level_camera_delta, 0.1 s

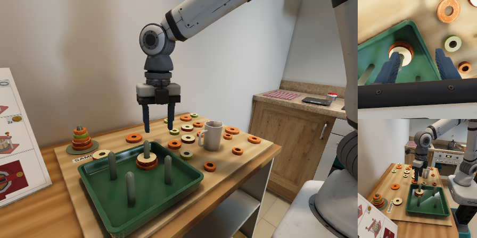R -50 190 450, 1 100 -1, 94 0 34, 57. Base. Camera 306, 1 34 94, 100 -4 0

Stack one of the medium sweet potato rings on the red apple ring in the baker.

R526525542500514500500 B500500500
